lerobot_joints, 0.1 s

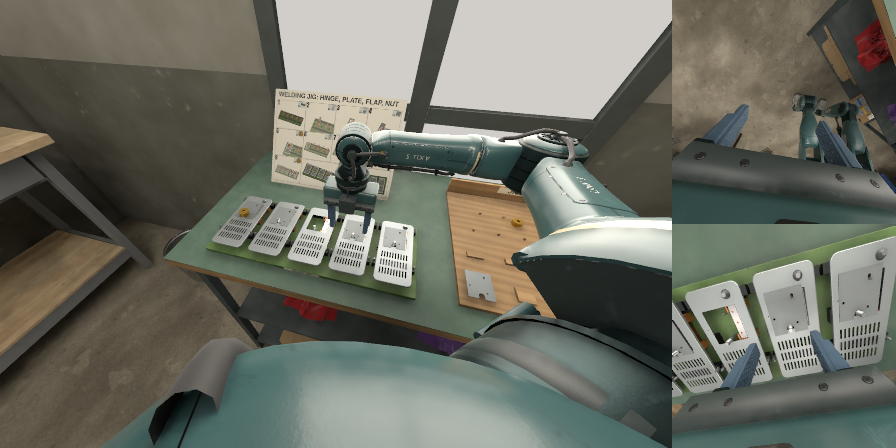R joints 78 53 -82 109 -98 91 96, 436 -226 84, 1 0 -100, -65 -76 -1, 71. L joints 138 83 -120 130 -74 100 44, 309 331 209, 0 0 -100, -5 -100 0, 94. Torso joints 372. Base. Head -25 46. Camera 102 -34 481, 63 -30 -72, -43 -90 0
{"right_j1.pos": 78.2, "right_j2.pos": 52.8, "right_j3.pos": -81.8, "right_j4.pos": 109.4, "right_j5.pos": -97.5, "right_j6.pos": 90.8, "right_j7.pos": 96.5, "right_grip.pos": 65, "left_j1.pos": 137.9, "left_j2.pos": 82.9, "left_j3.pos": -120.3, "left_j4.pos": 130.2, "left_j5.pos": -74.4, "left_j6.pos": 99.6, "left_j7.pos": 44.3, "left_grip.pos": 86, "t1.pos": 371.6, "forward.pos": 0.0, "left.pos": 0.0, "turn_left.pos": 0.0, "pan.pos": -25.2, "tilt.pos": 45.8}

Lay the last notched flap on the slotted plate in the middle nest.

{"right_j1.pos": 76.3, "right_j2.pos": 63.8, "right_j3.pos": -81.2, "right_j4.pos": 118.9, "right_j5.pos": -97.0, "right_j6.pos": 89.7, "right_j7.pos": 95.2, "right_grip.pos": 65, "left_j1.pos": 137.9, "left_j2.pos": 82.9, "left_j3.pos": -120.3, "left_j4.pos": 130.2, "left_j5.pos": -74.4, "left_j6.pos": 99.6, "left_j7.pos": 44.3, "left_grip.pos": 86, "t1.pos": 371.7, "forward.pos": 0.0, "left.pos": 0.0, "turn_left.pos": 0.0, "pan.pos": -25.2, "tilt.pos": 45.8}
